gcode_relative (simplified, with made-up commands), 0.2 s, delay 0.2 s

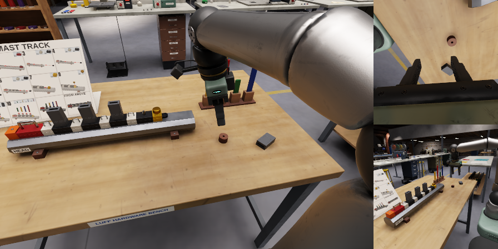R 403 -23 1017, -4 -23 -97, 98 -20 1, 58. Base. Head -10 41. Camera 16 136 1330, 74 -13 -66, -17 -99 0

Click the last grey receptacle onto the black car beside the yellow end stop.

G91 G1 X-1.4 Y-53.9 Z-22.7 A-9.0 B-0.2 C11.8 S58.2
